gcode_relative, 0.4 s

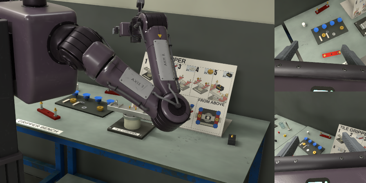R 429 -1 413, 46 84 -29, 87 -49 -2, 110. L 256 435 345, 63 -9 -77, -19 -98 -4, 110. Base. Camera -506 -1112 714, 62 70 -35, 76 -65 3

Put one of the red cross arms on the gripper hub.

T1 G91 G1 X0.0 Y-0.2 Z0.1
T2 G91 G1 X0.2 Y0.0 Z0.0
M100 (base) -1.7 25.7 -1.0
